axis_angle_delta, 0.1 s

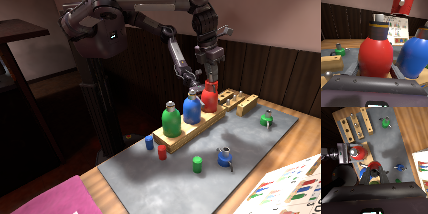R 677 -207 284, 16 16 -97, 71 -71 0, 24. L 666 -107 103, 66 -73 -21, -74 -67 0, 78. Base. Camera 744 -907 585, -34 78 -53, 93 35 -8

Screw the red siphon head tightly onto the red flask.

right position: -0.3 2.3 1.2; rotation: 0.01 0.01 1.00 8.8; gripper: 1.2
left position: 0.0 0.0 0.1; rotation: 0.33 -0.64 0.69 0.1; gripper: 6.2
base: 0.0 0.0 0.0
